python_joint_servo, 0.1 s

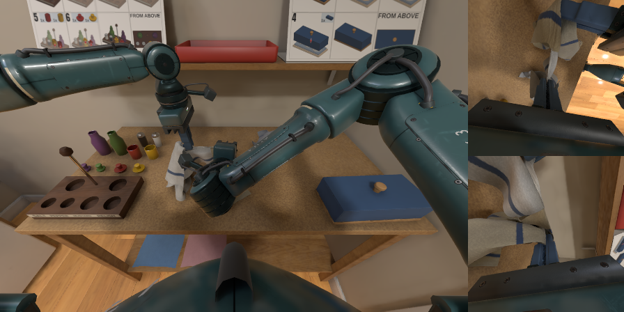R joints 107 1 -115 118 38 -103 40, 465 10 216, 93 -12 -34, 34 -6 94, 2. L joints 109 36 -98 96 107 -88 -31, 472 131 239, 2 -7 -100, -100 1 -2, 3. Torso joints 335. Base. Head 0 41. Camera 113 0 511, 75 0 -66, 0 -100 0
right.servo_j([1.876, 0.011, -2.014, 2.051, 0.661, -1.798, 0.696])
right.gripper.move(0.002)
left.servo_j([1.901, 0.622, -1.708, 1.677, 1.859, -1.531, -0.545])
left.gripper.move(0.003)
torso.move(0.335)
base.move(0.000, 0.000, 0.000)
head.move(0.001, 0.722)

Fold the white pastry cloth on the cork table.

right.servo_j([1.873, 0.045, -2.030, 2.050, 0.684, -1.834, 0.713])
right.gripper.move(0.000)
left.servo_j([1.910, 0.627, -1.732, 1.672, 1.840, -1.584, -0.550])
left.gripper.move(0.000)
